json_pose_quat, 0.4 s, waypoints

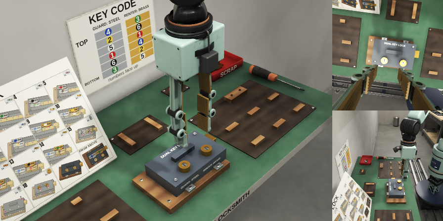R 793 201 182, 1 0 -100, -52 -85 -1, 62. Base. Camera 619 887 750, 26 -77 -59, -96 -26 -8
{"arm": {"position": [0.793, 0.201, 0.182], "rotation": [0.004, -0.963, 0.270, -0.004], "gripper": 0.062}, "base": [0.000, 0.000, 0.000]}

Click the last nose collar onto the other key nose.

{"arm": {"position": [0.760, 0.192, 0.248], "rotation": [0.002, -0.963, 0.270, 0.000], "gripper": 0.092}}
